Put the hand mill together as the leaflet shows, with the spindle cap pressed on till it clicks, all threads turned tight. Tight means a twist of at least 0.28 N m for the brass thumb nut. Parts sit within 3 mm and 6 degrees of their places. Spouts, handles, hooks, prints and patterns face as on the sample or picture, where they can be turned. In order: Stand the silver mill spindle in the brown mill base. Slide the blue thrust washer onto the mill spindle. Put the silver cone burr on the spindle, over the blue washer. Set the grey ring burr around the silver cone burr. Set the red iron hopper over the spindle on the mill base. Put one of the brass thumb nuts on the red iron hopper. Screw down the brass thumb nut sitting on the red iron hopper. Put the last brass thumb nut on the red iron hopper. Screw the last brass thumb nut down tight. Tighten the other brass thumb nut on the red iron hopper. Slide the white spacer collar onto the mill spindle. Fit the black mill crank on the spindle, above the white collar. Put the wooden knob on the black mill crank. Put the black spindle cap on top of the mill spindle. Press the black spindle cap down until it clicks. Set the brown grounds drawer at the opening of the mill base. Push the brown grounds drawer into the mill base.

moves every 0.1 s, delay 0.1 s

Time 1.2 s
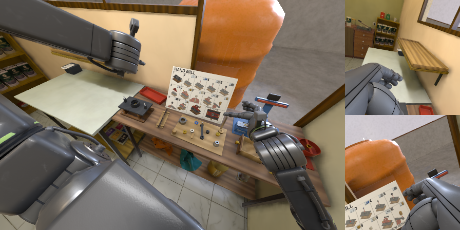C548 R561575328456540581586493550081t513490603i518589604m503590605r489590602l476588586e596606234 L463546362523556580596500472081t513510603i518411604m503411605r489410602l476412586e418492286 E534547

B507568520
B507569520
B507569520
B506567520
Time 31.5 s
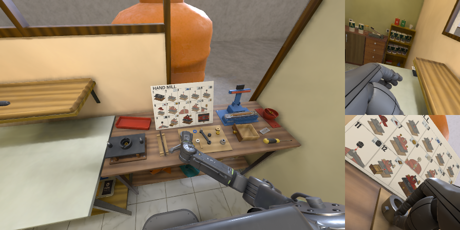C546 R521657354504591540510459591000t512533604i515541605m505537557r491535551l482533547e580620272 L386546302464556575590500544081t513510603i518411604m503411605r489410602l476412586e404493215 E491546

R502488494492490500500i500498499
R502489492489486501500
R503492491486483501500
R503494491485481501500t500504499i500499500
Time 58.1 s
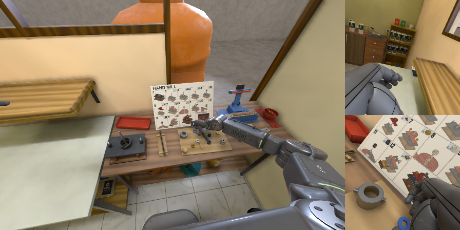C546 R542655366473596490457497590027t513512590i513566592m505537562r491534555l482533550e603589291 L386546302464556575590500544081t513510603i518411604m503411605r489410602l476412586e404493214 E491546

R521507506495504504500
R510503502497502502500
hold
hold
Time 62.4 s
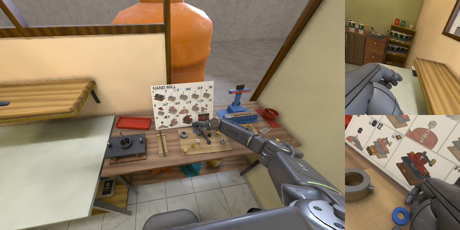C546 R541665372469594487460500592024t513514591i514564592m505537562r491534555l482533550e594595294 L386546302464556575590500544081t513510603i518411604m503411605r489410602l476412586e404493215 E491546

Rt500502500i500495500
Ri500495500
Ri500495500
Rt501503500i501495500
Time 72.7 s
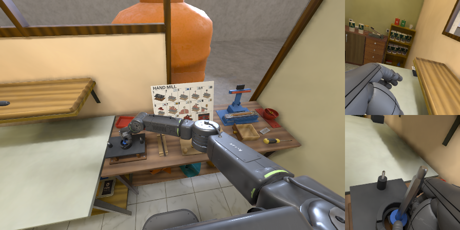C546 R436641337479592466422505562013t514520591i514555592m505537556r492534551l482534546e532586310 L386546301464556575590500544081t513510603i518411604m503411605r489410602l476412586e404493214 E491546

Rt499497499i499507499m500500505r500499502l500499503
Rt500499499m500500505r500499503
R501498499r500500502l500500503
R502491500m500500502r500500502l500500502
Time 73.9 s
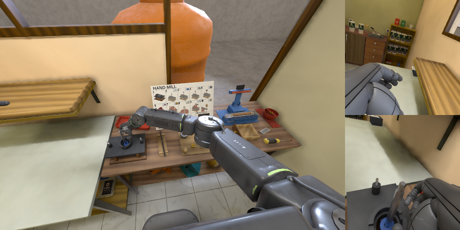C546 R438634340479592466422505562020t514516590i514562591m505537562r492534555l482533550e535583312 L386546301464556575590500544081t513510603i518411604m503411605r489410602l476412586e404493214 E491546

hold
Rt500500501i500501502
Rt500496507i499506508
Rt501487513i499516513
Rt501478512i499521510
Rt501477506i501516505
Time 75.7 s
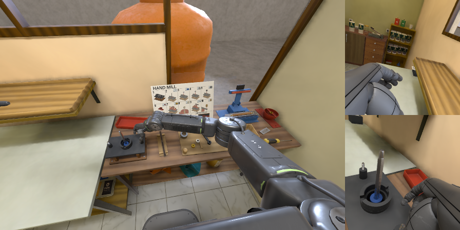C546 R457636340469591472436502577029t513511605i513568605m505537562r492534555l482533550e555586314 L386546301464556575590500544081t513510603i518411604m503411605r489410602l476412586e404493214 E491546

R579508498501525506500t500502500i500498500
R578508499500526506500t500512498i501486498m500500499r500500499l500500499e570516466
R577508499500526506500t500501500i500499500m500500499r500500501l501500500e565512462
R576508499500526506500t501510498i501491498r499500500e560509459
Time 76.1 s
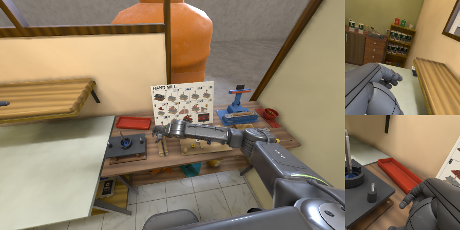C546 R481638341457589483459497591015t513520604i513557605m505537562r492534555l482533549e579592305 L386546301464556575590500544081t513510603i518411604m503411605r489410602l476412586e404493214 E491546

R575508499500526505500t500494501i499507501m500500501r500500501l500500501e556506456
R574509499501526505500i499505501e551503455
R574509499501526505500e547499455
R573509498501526505500e543495456
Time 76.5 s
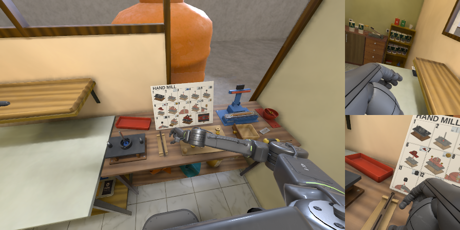C546 R506641341448585499489495599021t513516604i513563605m505536562r492534556l482533550e600594289 L386546302464556575590500544081t513510603i518411604m503411605r489410602l476412586e404493215 E491546

R573508498501526505500
R573508498501526505500
R573508498501526506500
R573508499501526506500
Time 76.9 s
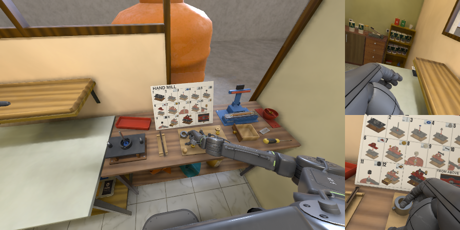C546 R526644342445582512514494599022t513515605i513563606m505536562r492534556l482533550e610593279 L386546302464556575590500544081t513510603i518411604m503411605r489410602l476412586e404493215 E491546

R573508499501526506500e527479469
R574509499501526505500
R575509499501526505500
R576509499501526505500
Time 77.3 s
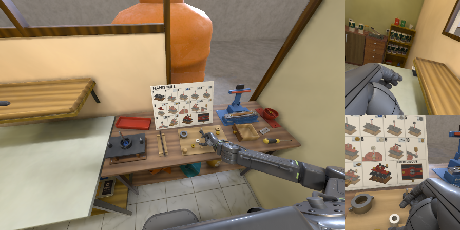C546 R548646342445579528541496591022t513515605i513563606m505536562r492534556l482533550e619586268 L386546302464556575590500544081t513510603i518411604m503411605r489410602l476412586e404493215 E491546

R575508498501525505500
R573508499501524505500
R564506499500521504500
R550505499500516503500
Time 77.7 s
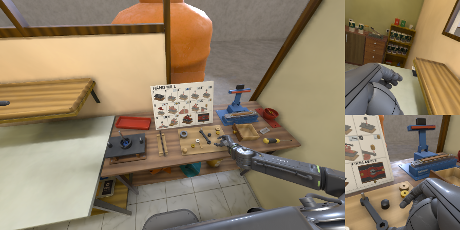C546 R571648342450576543563498577022t513515605i513563606m505536562r492534556l482533550e624578262 L386546302464556575590500544081t513510603i518411604m503411605r489410602l476412586e404493215 E491546

R533503499500511502500
R518502499
hold
hold
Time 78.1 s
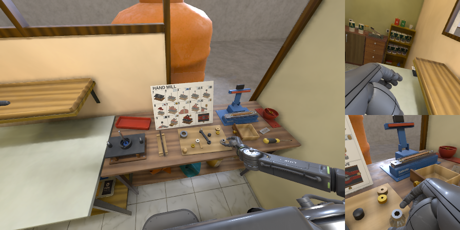C546 R582650343454574548572500569022t513515605i513563606m505536562r492534556l482533550e626574260 L386546302464556575590500544081t513510603i518411604m503411605r489410602l476412586e404493215 E491546

hold
R500499499
hold
hold
hold
R498499499
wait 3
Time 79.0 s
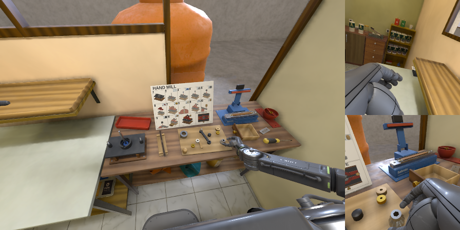C546 R582650343454575548572500569022t513515605i513563606m505536562r492534556l482533550e626574260 L386546302464556575590500544081t513510603i518411604m503411605r489410602l476412586e404493215 E491546

hold
R500501502
R501503505
R503507512
R505511517
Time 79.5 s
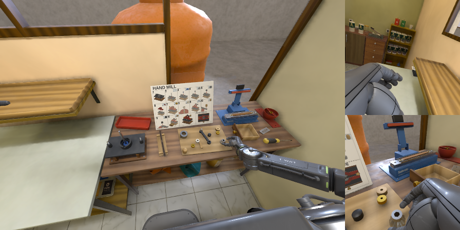C546 R582651344454574548572500569022t513515605i513563606m505536562r492534556l482533550e625576261 L386546302464556575590500544081t513510603i518411604m503411605r489410602l476412586e404493215 E491546

R505515517e492517506
R504518514e492517506
R503517508
R501514503
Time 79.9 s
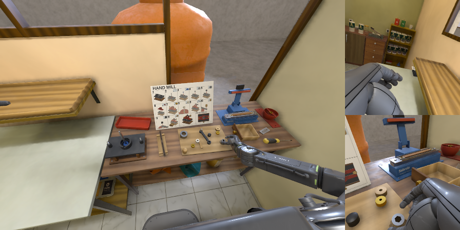C546 R584655349454574548572500569022t513515605i513563606m505536562r492534556l482533550e623580262 L386546302464556575590500544081t513510603i518411604m503411605r489410602l476412586e404493215 E491546

R500509500
hold
hold
hold
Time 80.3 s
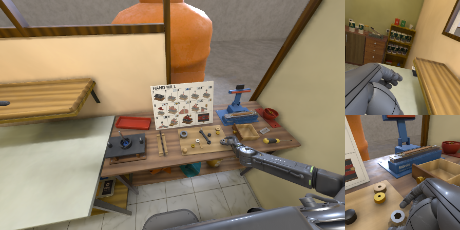C546 R584658349454574548572500569022t513515605i513563606m505536562r492534556l482533550e622583262 L386546302464556575590500544081t513510603i518411604m503411605r489410602l476412586e404493215 E491546

hold
Rt500504500i500496500
Rt500506500i500494500
Ri500494500
Rt500505500i500494500
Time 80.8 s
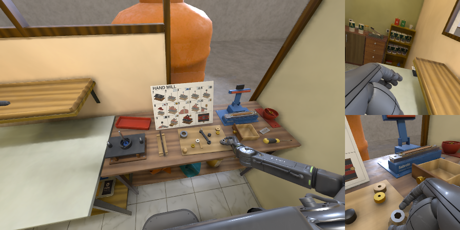C546 R584658349454574548572500569016t513519605i513559606m505536562r492534556l482533550e622583262 L386546302464556575590500544081t513510603i518411604m503411605r489410602l476412586e404493215 E491546

Rt499505500i500494500
Ri500494500
Rt500504500i501494500
Ri500497500
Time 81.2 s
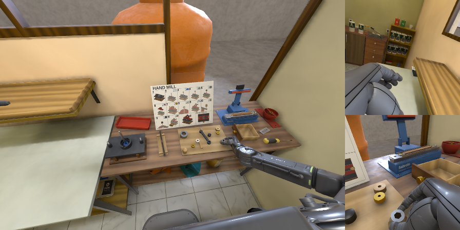C546 R584658349454574548572500569008t512524605i513553606m505536562r492534556l482533550e622583262 L386546302464556575590500544081t513510603i518411604m503411605r489410602l476412586e404493215 E491546

Rt501505499i501494498m500500499r500500499l500500499
Rt501509497i501491496m500500497r500500497l501500498
hold
Rt501510497i502491497m500500497l501500498
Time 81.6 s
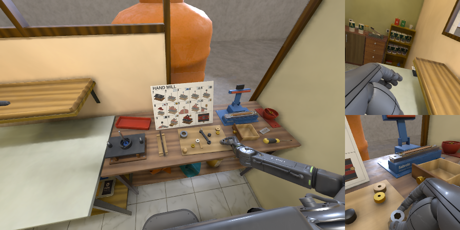C546 R584658349454575548572500569007t513524605i513551605m505537561r492534554l482533549e622583262 L386546302464556575590500544081t513510603i518411604m503411605r489410602l476412586e404493215 E491546

Rm500500497r500500498l500500498
Ri501491498r500500498l500500498
hold
Rm500500497r500500498l500500498
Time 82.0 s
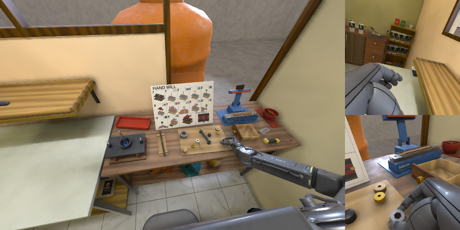C546 R584658349454574548572500569007t513525604i513552605m506537558r492534551l482533547e622583262 L386546302464556575590500544081t513510603i518411604m503411605r489410602l476412586e404493215 E491546

hold
R500497499
R498491499m500501498r499501498l500501499
R494483499501499501500
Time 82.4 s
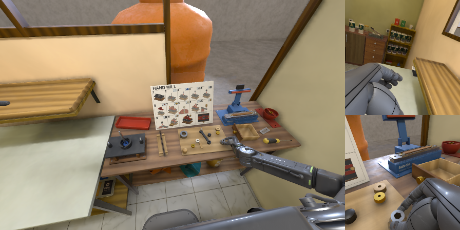C546 R584658349454574548572500569007t513524604i513551606m506537555r492534550l482533545e622583262 L386546302464556575590500544081t513510603i518411604m503411605r489410602l476412586e404493215 E491546

R479476499501494501500
R461472498500488500500
R444471497500483500500r500501499l500501499
R433472497500480500500
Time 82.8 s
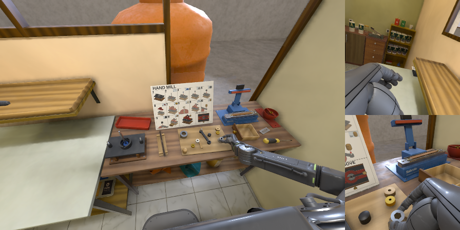C546 R577652349451574545568500574008t513525604i513551606m506538554r491534548l482534544e623581263 L386546302464556575590500544081t513510603i518411604m503411605r489410602l476412586e403493215 E491546

R428474497500478500500
R425474497500477501500e489510519
R425475497500476500500e487511523
R424474497500476501500e484512526
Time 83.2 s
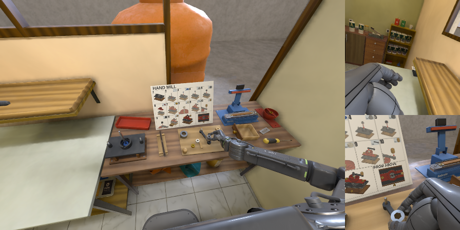C546 R555644348442574533549500587008t513525604i513551606m506538554r491535548l482535543e621583266 L386546302464556575590500544081t513510603i518411604m503411605r489410602l476412586e404493215 E491546

R425475497500475500500e481513529
R424475497500475501500e478512532
R425475497501475501500e475511535
R424475497501475501500e471508539
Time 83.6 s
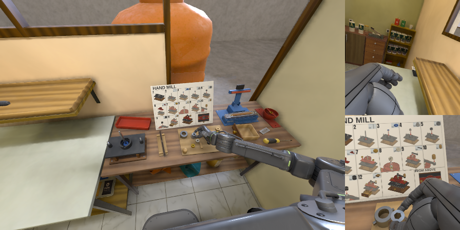C546 R528636347435574515522500597008t513525604i513551606m506538554r491535548l482535543e614588277 L386546302464556575590500544081t513510603i518411604m503411605r489410602l476412586e404493215 E491546

R424475497500475500500
R424475497500475500500
R424475497500475500500
R424474497500475500500
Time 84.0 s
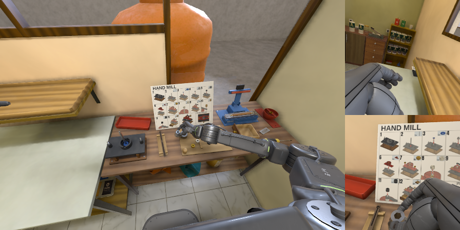C546 R508630346433574500499500600008t513525604i513551606m506538554r491535548l482535543e606589287 L386546302464556575590500544081t513510603i518411604m503411605r489410602l476412586e404493215 E491546

R424474497500475500500e451491547
R424474498500476500500e447486547
R424475498500476501500e443481545
R424475498500477501500
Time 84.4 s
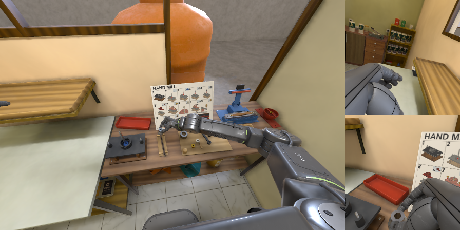C546 R484622345435574482473500596008t513525604i513551606m506538554r491535548l482535543e592588301 L386546302464556575590500544081t513510603i518411604m503411605r489410602l476412586e404493215 E491546

R424475497500477501500
R424475497501477500500
R426475497501478500500
R431476497500480500500
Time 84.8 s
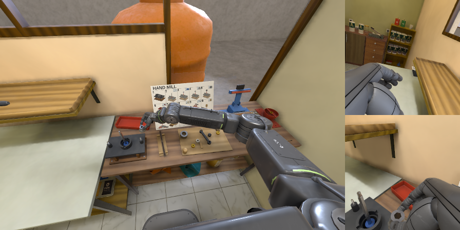C546 R461615343442574466450500587008t513525604i513551606m506538554r491535548l482535543e573581313 L386546301464556575590500544081t513510603i518411604m503411605r489410602l476412586e404493214 E491546

R443480498500484501500
R458485498500489501500
R476491499500494501500
R489495499
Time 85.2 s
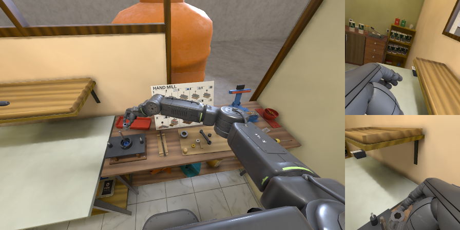C546 R444609343449574457436500576008t513525604i513551606m506538554r491535548l482535543e554577317 L386546301464556575590500544081t513510603i518411604m503411605r489410602l476412586e405493214 E491546

hold
hold
hold
hold
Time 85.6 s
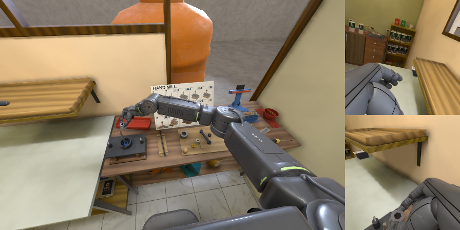C546 R442608342449574456435500576008t513525604i513551606m506538554r491535548l482535543e550576317 L386546301464556575590500544081t513510603i518411604m503411605r489410602l476412586e404493214 E491546

hold
R502499499
R503499499
hold
R503499499
hold
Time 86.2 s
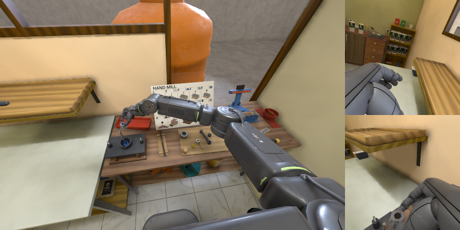C546 R442609343449574456435500576008t513525604i513551606m506538554r491535548l482535543e550576317 L386546301464556575590500544081t513510603i518411604m503411605r489410602l476412586e404493214 E491546

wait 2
R499499497
R496500494501499499500
R491501489502499499500e491495501
R487502486502499498500
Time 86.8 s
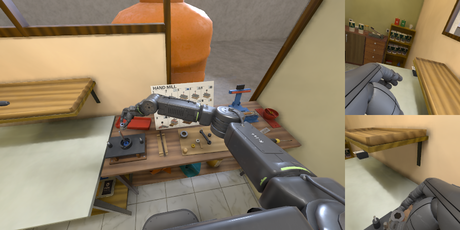C546 R441609341450574456434500575008t513525604i513551606m506538554r491535548l482535543e549576317 L386546301464556575590500544081t513510603i518411604m503411605r489410602l476412586e404493214 E491546

R487501486502500498500
R489501488
hold
R498499496501500500500
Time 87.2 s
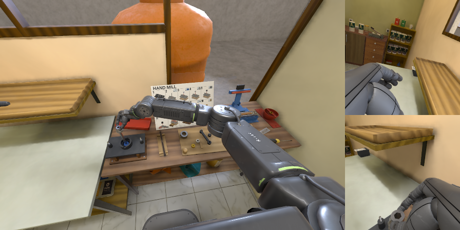C546 R437610338451576457434500575008t513525604i513551606m506538554r491535548l482535543e547575317 L386547301464556575590500544081t513510603i518411604m503411605r489410602l476412586e404493214 E491546

hold
R501499498
hold
hold
hold
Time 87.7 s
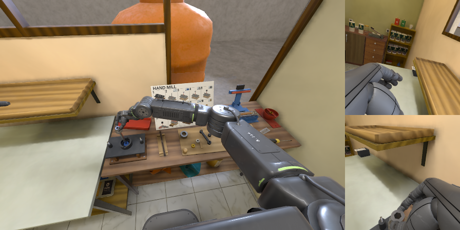C546 R437610338451576458434499575008t513525604i513551606m506538554r491535548l482535543e546575317 L386547301464556575590500544081t513510603i518411604m503411605r489410602l476412586e404493214 E491546

R501500499
R502501499
R502503499
R502505499
R501506499
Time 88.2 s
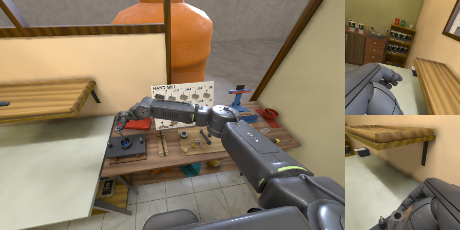C546 R437611338451576458434499575008t513525604i513551606m506538554r491535548l482535543e546575317 L386547301464556575590500544081t513510603i518411604m503411605r489410602l476412586e404493214 E491546

R501506499
R501506499
R501506499
R501506499
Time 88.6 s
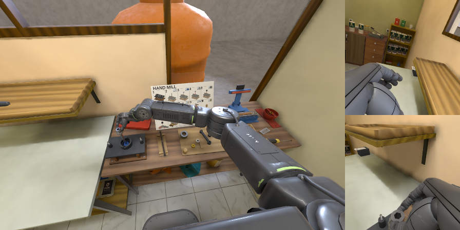C546 R437613338451576458434499575008t513525604i513551606m506538554r491535548l482535543e546577317 L386547301464556575590500544081t513510603i518411604m503411605r489410602l476412586e404493214 E491546

R501506499
R502506499
R502506499
hold
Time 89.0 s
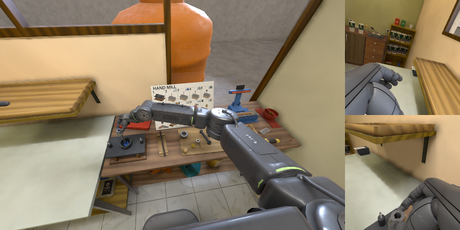C546 R437615338451576458434499575008t513525604i513551606m506538554r491535548l482535543e546578316 L386547301464556575590500544081t513510603i518411604m503411605r489410602l476412586e404493214 E491546

R501502499
hold
hold
hold
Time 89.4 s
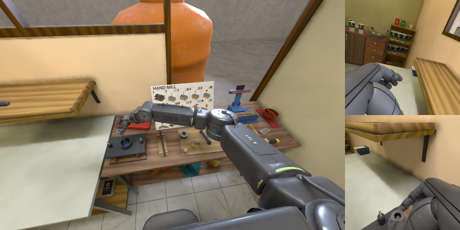C546 R437616338451576458434499575008t513525604i513551606m506538554r491535548l482535543e546579316 L386547301464556575590500544081t513510603i518411604m503411605r489410602l476412586e404493214 E491546

R501504499
R502509499
R502520499500499501500
R502529499
R502536499
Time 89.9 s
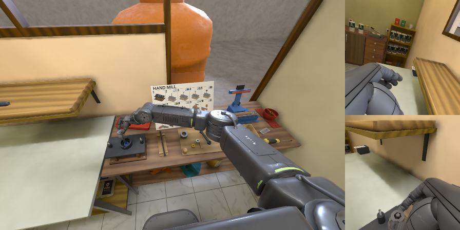C546 R437620338451576458434499575008t513525604i513551606m506538554r491535548l482535543e545581315 L386547301464556575590500544081t513510603i518411604m503411605r489410602l476412586e404493214 E491546

R501539499
R501539499e492517491
R501537499t500509498i502490497r500501500
R501530499
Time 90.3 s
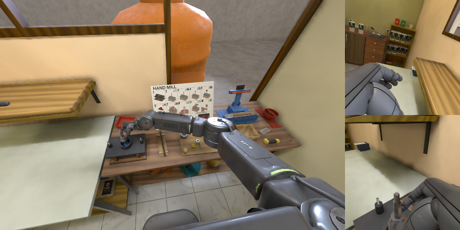C546 R437630338451576457433499575008t513525604i513551606m506538554r491535548l482535543e544586312 L386547301464556575590500544081t513510603i518411604m503411605r489410602l476412586e404493214 E491546

R502523499
R502514499
hold
hold
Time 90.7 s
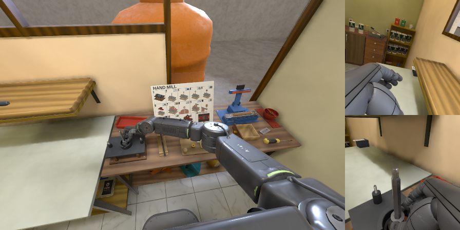C546 R437638338451576457433499575008t512524604i514551606m506538554r492536548l482535543e542590310 L386546301464556575590500544081t513510603i518411604m503411605r489410602l476412586e404493214 E491546

hold
hold
R501498499t501507499i500493498
Rt500502499i500498499
Rt500499500i500501500
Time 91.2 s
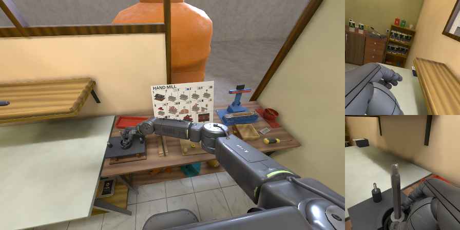C546 R437639338451576457433499575008t512524605i513551606m506538554r492536548l482535543e542590310 L386546301464556575590500544081t513510603i518411604m503411605r489410602l476412586e404493214 E491546

R501498499t500499500
Rt500498500i500502500
Rt500498500i500502500
Rt500495500i500507500m500500501r500499501l500500501
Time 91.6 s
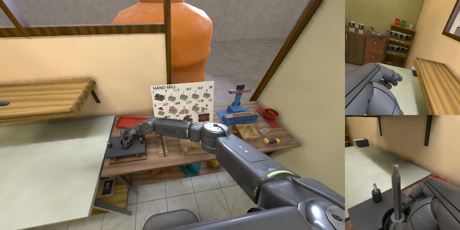C546 R437639338451576457433499575011t512522605i513553606m506538554r492536548l482535543e542590310 L386546301464556575590500544081t513510603i518411604m503411605r489410602l476412586e404493214 E491546

Rt501497500i500506500m500498503r500498503l501498502
Rt501499500m500500505r500499502l501498503
R501498499m500500505r500498503l501498503
R501492499t500495500i499506500m500500505r500499505
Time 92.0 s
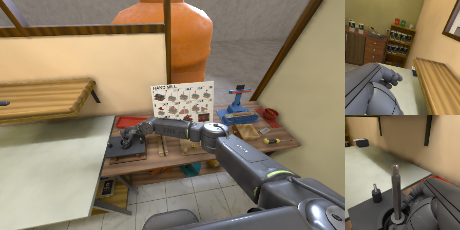C546 R437639338451576457433499575017t512519605i513559606m506537557r492534550l482533546e542590310 L386546301464556575590500544081t513510603i518411604m503411605r489410602l476412586e404493214 E491546

R503483500t500489500i499511500m500499504
R511472507t500484500i499515500r500501503l500500501
R523466515500501500500t500486500i500513500r500500501l500500501
R541473521500506500500r500500501l500500501
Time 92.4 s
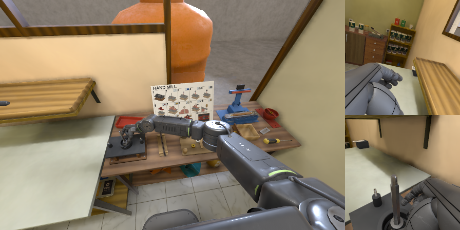C546 R439633340451576458434499575038t512505605i512574606m506536562r492534555l482532548e545587312 L386546301464556575590500544081t513510603i518411604m503411605r489410602l476412586e405493214 E491546

R555485521500512500500l500500501
R565498518500518501500l500500501
R569507513500522501500
R569511509499524501500l500500501
